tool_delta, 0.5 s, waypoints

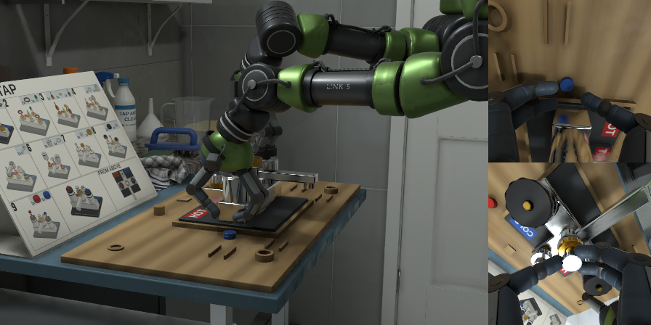R 15 244 1253, 0 100 -2, 62 -2 -78, 13, tips 0 -15 127, 12 14 128, -12 15 129. L -27 334 1115, 0 100 0, -94 0 35, 26, tips 0 22 129, 12 -22 131, -12 -21 130. Base. Camera 379, 0 21 98, 100 0 0

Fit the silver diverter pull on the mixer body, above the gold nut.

R500501496500501500489t500512493i500491497m500489496 L500500500500500499499t500500500i500500500m500500499 B500500500
